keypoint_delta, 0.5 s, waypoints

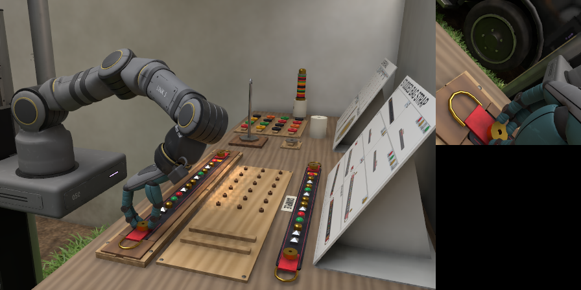R -127 325 619, 0 100 0, -95 0 31, 15, tips 13 25 104, 20 54 105, 5 51 105. Base. Camera 1140, 0 28 96, 100 -1 0

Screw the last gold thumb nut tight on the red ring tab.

R499497499506500518495500482t500497500i500502500m500503500 B500500500
